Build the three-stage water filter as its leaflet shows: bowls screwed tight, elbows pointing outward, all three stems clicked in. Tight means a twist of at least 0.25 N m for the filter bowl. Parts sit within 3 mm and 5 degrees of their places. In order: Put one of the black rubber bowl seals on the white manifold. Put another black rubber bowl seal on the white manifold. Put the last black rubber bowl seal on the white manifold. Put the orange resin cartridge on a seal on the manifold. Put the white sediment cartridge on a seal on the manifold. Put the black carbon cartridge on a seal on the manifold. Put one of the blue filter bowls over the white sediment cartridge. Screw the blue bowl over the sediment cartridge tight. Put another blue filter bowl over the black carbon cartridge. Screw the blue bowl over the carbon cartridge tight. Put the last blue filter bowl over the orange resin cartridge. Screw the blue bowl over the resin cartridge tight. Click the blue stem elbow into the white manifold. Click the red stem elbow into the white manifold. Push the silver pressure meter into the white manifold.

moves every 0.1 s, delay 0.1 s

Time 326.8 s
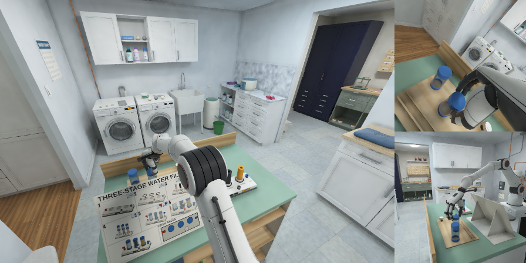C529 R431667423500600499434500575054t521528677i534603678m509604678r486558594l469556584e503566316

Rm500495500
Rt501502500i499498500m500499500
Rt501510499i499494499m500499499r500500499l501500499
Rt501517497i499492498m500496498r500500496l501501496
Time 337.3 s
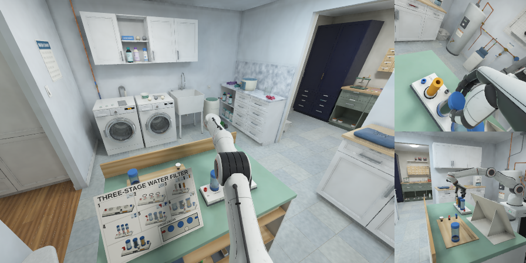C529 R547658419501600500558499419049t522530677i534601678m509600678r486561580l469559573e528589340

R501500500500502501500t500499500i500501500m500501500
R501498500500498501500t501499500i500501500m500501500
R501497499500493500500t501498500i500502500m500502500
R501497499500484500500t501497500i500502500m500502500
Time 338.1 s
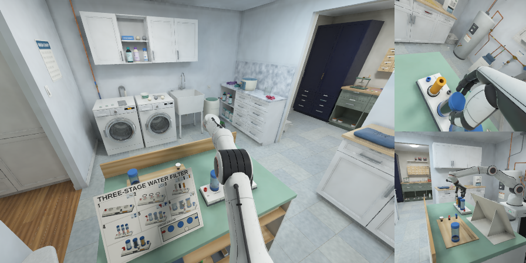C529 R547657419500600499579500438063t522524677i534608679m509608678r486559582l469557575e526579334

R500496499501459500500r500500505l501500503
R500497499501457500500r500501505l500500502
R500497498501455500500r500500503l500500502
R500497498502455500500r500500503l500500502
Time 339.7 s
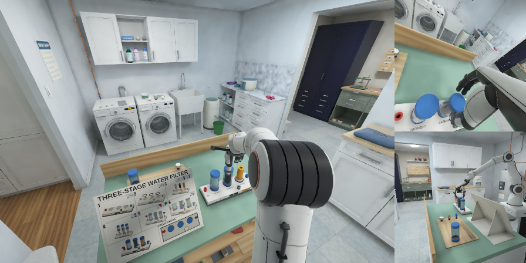C529 R547656419501600500514500599063t521525677i534608679m509609678r486557594l470555584e536547294

R501499499500483501500
R501499499500483501500
R501499499500481501500
R500499500500479501500
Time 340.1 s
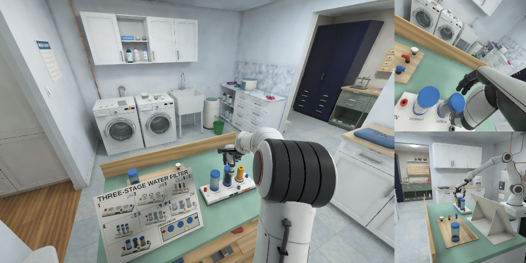C529 R547656419501600499491501600063t521525677i534608679m509609678r486557594l470555584e538547295

R500499500501478501500
R500499499501477501500
R501499499500473501500
R501499499500466501500
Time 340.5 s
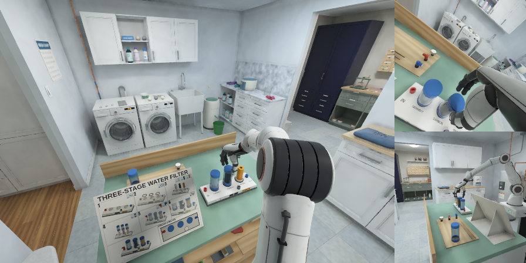C529 R547656419501600500455500589063t521525677i534608679m509609678r486557594l470555584e543551302

R501500499499461501500t500503500i499495500m500496500
R500501499499457501500t500506500i499493500m500494500
R500502499499456502500i500493500m500494500
R500503499499471502500t500505499i500493499m500494499
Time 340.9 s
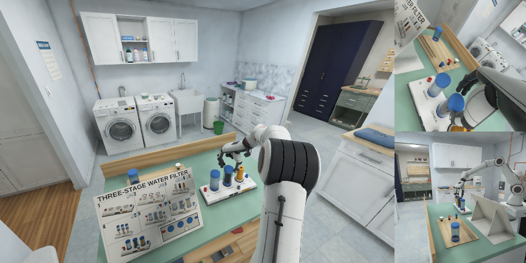C529 R547657419502600501412501548054t522528677i533603679m509604678r486557594l470555584e549561316

R500504499t499500499i500493499m500494499
R500503499i500498500m500494500
Rt499504500i500498500m500499500
Rt500512499i499496499m500498499r500501497l500500498
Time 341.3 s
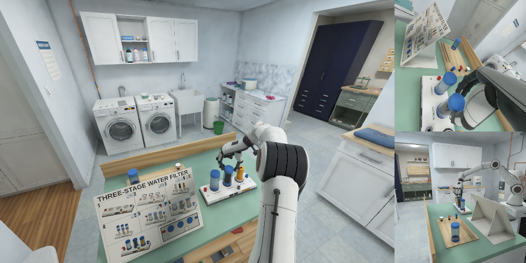C529 R547658419500600501405500532052t522527676i534600678m509599678r486557594l470555584e550564319

Rt501518497i499493498m500496498r500500496l501500496
R500501499499501500500t501518497i499491498m500493498r500500496l501501496
R500501499499516500500t501518497i499490498m500492498r500500496l501501496
R500501499500534500500t501517497r500500496l501501496
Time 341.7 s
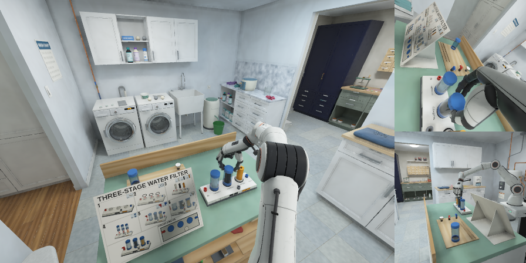C529 R547658419500600499407500536049t522529677i534600678m509600678r486557589l470556581e549563317

R500501498501541500500r500500496
R500501498501542500500r499501496l500501497
R500501498500539499500r499501496l500501497
R500501498500532499500
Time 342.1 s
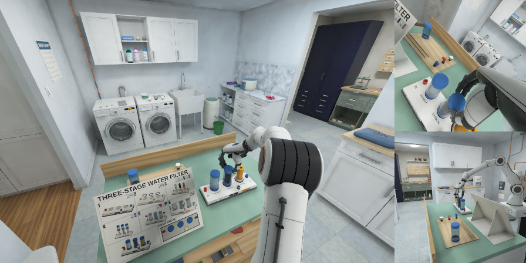C529 R547658419499600499437500578049t521529677i534599678m509599678r486557585l470557577e545554306

R499501498501524499500t502517497r500501497l500501497
R499501498501522499500
R499501498500522499500
R499501498500521499500t503518497r499502499l500501499
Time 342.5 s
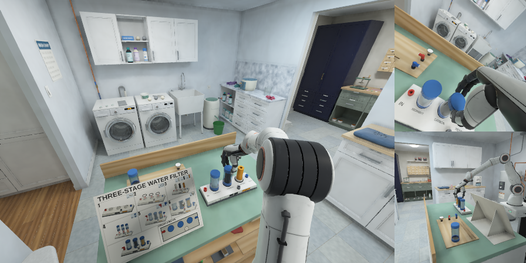C529 R547658419499600500474500597049t521529677i534599678m509600678r486558581l469558573e540549298

R499501498500518499500
R499501498499516499500
R499502498499516499500r500502499
R499502498500516500500
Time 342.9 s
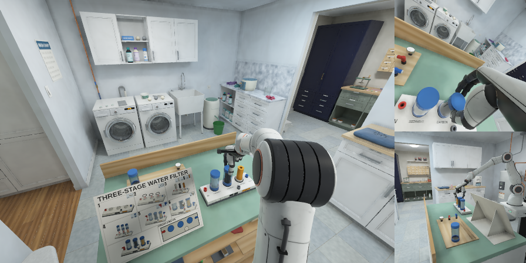C529 R547658419500600500506500600049t521529677i534599678m509600678r485560580l469559572e536547295

R499502498500516500500
R499502498499517499500t504517497
R498502498499519499500
R499502498499520499500
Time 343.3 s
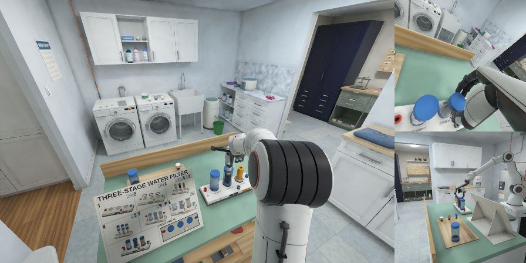C529 R547658419499600501530500595049t521530677i534599678m509600678r486561579l469559572e534547294

R499502499499520499500
R499502499499521499500
R499502498499525499500t505517497
R498503499499534500500
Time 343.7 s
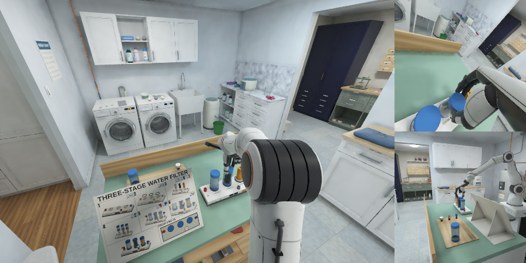C529 R547658419500600501558500581049t521530677i534600678m509600678r486561579l469559572e531548297

R498503499498542500500
R498503499498545499500
R498503499498547499500
R498503499498546500500
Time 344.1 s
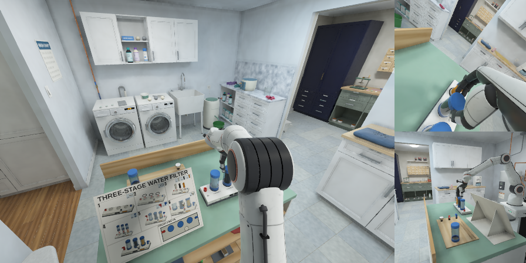C529 R547658419499600501592500540049t522530677i534600678m509600678r486561579l469559572e528553306

R498503500498545500500
R498503500498545500500
R498503500498542501500
R499503500498539501500
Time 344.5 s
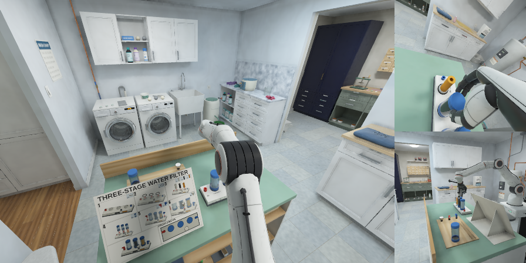C529 R547658419501600501594499465049t523530677i534600678m509600678r486561579l469559572e525571328

R499503499499534501500
R499503499499530501500
R500503499499528501500
R500503500500522501500t501509499i499494499m500496499
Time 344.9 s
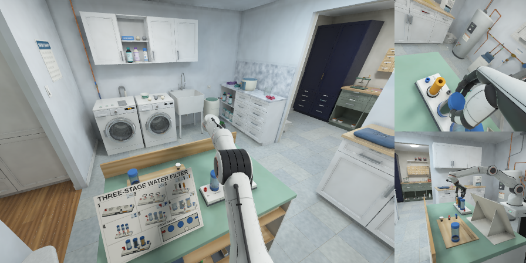C529 R547658419501600500570499428049t524530677i534600678m509600678r486561579l469559572e526583337

Rt500501500i500499500m500499500
Rt500499500i500501500m500501500
R499500499499498501500t500499500i500502500m500502500
R500499499499493501500t500498500i500502500m500502500
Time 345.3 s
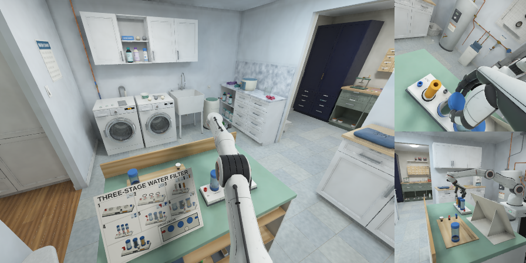C529 R547658419501600500555500416052t523528677i534602678m509601678r486561579l469559572e528590341

R500498499500483501500t500497500i500502500m500503500
R500498499501475500500t499495500i500506500m500506500r500499502l500499502
R499497499501471500500t499497500i499505500r500499505l501497507
R499497499501466500500t499499500r500498505l501498505
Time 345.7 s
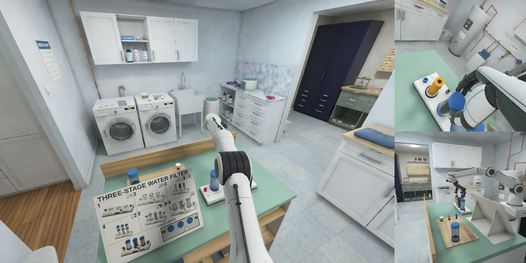C529 R547658419500600499572499431058t523526677i534605678m509605678r486561580l469559573e527582336

R500497499501461500500r500497509l502497505
R500496498501458500500r500499505l501498504
R500496498502456500500r500501505l501498504
R501496499502455500500t499500500r500500503
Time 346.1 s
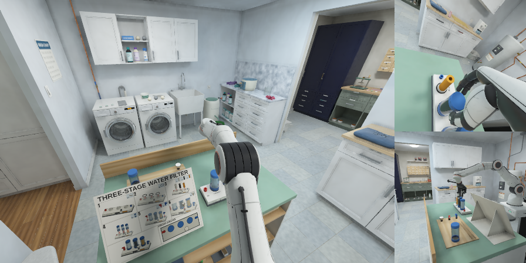C529 R547657419499600499599500490063t522524677i533608678m509609678r486558589l470555581e525561317

R501497499502455499500r500500503l500500502
R501497499502454500500r500499502l500501502
R500497498501454500500r500499502
R501497498502455500500
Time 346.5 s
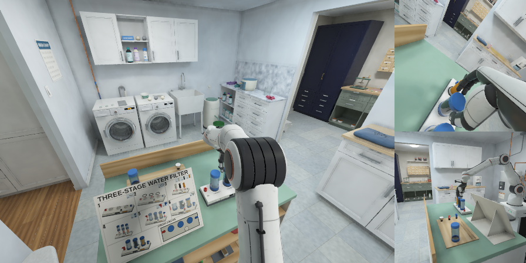C529 R547657419500600499583501556063t521524677i533608678m509609678r486558593l470555584e529550301

R501498498502464501500l501500501
R502497499502476501500
R502498499502480501500
R502499499501481500500
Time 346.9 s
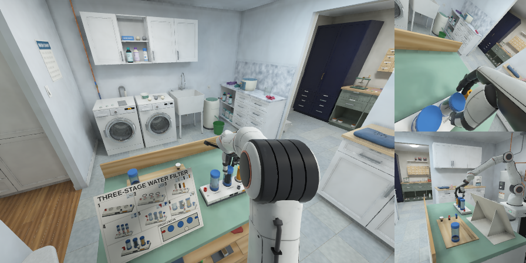C529 R547657419500600499550501587063t521524677i533608678m509609678r486557594l470555585e532547296

R502498499501481500500
R501498499501482501500
R502498499500483501500
R502499499500484501500
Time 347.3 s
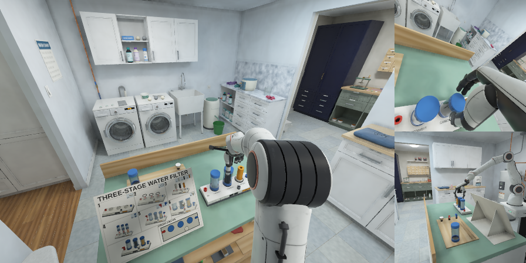C529 R547657419501600500520500598063t521524677i533608678m509609678r486557594l470555585e535547294

R502499499500483501500
R501499499501483501500
R501499500501483501500
R501499499500481501500
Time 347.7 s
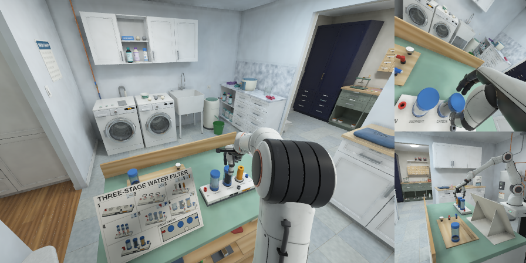C529 R547657419501600500494500600063t521524677i533608678m509609678r486557594l470555585e538547295

R500499499500479501500
R500499499500478501500
R500499500500477501500
R501499500500473501500
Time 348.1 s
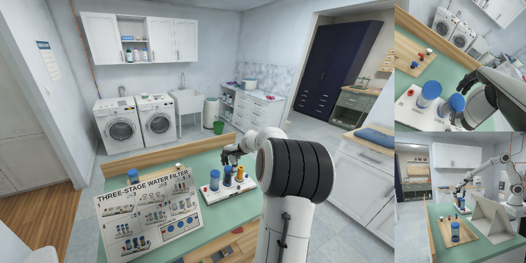C529 R547657419501600500467501594063t521524677i533608678m509609678r486557594l470555585e540549298

R501500499500466501500
R501500499500461501500t500503500i500496500m500497500
R500500499499458501500t500505500i500494500m500495500
R500501499499456501500t500505500i500494500m500495500
